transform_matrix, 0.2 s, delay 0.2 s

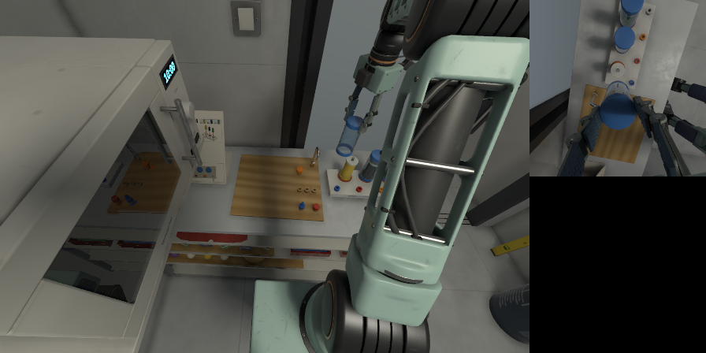R 559 -119 327, -1 1 -100, -89 -46 0, 56. Base. Camera -6 139 760, 61 3 -79, 5 -100 0
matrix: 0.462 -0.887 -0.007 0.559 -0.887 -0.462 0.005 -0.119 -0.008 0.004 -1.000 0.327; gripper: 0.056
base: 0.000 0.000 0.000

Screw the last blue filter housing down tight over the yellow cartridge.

matrix: 0.830 -0.558 0.000 0.572 -0.558 -0.830 0.008 -0.167 -0.004 -0.007 -1.000 0.291; gripper: 0.052
